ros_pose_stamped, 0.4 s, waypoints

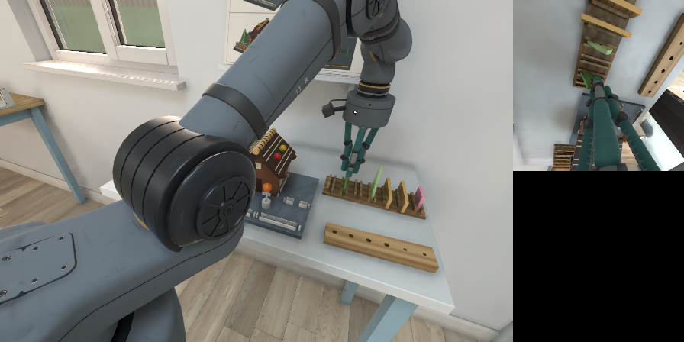R 627 -257 904, 0 0 -100, -51 -86 0, 18. Base. Camera 48 -207 1248, 77 29 -56, 36 -93 1
pose: {position: {x: 0.6269, y: -0.2571, z: 0.9041}, orientation: {x: 0.964, y: -0.265, z: -0.001, w: 0.001}}
gripper: {position: 0.0180}
base: {forward: 0.0000, left: 0.0000, turn_left: 0.000}

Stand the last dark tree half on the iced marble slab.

pose: {position: {x: 0.6269, y: -0.2571, z: 0.8971}, orientation: {x: 0.964, y: -0.265, z: 0.000, w: 0.001}}
base: {forward: 0.0000, left: -0.0001, turn_left: 0.000}
